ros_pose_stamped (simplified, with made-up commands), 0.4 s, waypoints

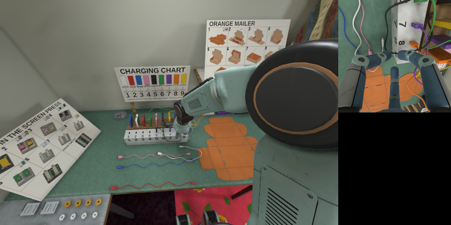R 441 94 135, 21 -1 -98, 81 -55 18, 24, tips 0 -15 146, 13 7 147, -26 15 147. Base. Camera 55 201 695, 70 -8 -71, -12 -99 0
pose: {position: {x: 0.4407, y: 0.0944, z: 0.1353}, orientation: {x: 0.877, y: 0.469, z: 0.092, w: 0.054}}
gripper: {position: 0.0242}
thumb: {thumb_x: 0.0000, thumb_y: -0.0153, thumb_z: 0.1464}
index: {index_x: 0.0129, index_y: 0.0075, index_z: 0.1467}
middle: {middle_x: -0.0260, middle_y: 0.0150, middle_z: 0.1468}
base: {forward: 0.0000, left: 0.0000, turn_left: 0.000}

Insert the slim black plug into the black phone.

pose: {position: {x: 0.4483, y: 0.0927, z: 0.0923}, orientation: {x: 0.877, y: 0.469, z: 0.091, w: 0.054}}
gripper: {position: 0.0245}
index: {index_x: 0.0133, index_y: 0.0079, index_z: 0.1469}
middle: {middle_x: -0.0260, middle_y: 0.0148, middle_z: 0.1464}
